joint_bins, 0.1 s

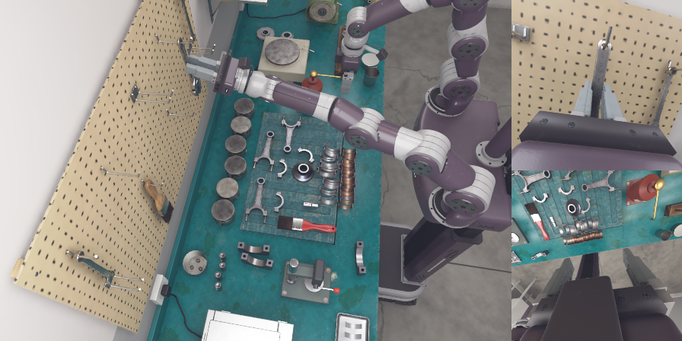R joints 0 14 -7 119 0 53 0, 395 -190 1362, 0 0 -100, 0 -100 0, 94. L joints -18 60 18 16 -140 27 -41, 821 8 1569, 96 0 28, -1 -100 2, 21. Torso joints 990. Camera 494 720 2357, 11 -47 -88, -98 -17 -4

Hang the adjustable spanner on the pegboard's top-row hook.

128 128 128 128 128 128 128 255 128 128 128 128 128 128 128 0 128
